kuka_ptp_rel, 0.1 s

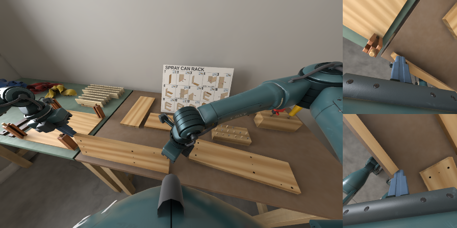R joints 98 22 -104 126 -102 70 -128, 332 -8 116, 16 15 -98, 81 -59 4, 0. L joints 86 82 -92 98 -81 76 -153, 424 430 117, 9 -20 -97, 22 -95 22, 0. Torso joints 359. Base. Head 0 42. Camera 113 0 514, 74 0 -67, 0 -100 0

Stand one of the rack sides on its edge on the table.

R: PTP_REL {A1 0.08, A2 -1.33, A3 -1.17, A4 1.05, A5 -3.61, A6 1.39, A7 3.19}
R: GRIP(0.2)
L: PTP_REL {A1 -0.95, A2 2.16, A3 -0.19, A4 1.89, A5 0.08, A6 -4.24, A7 -1.16}
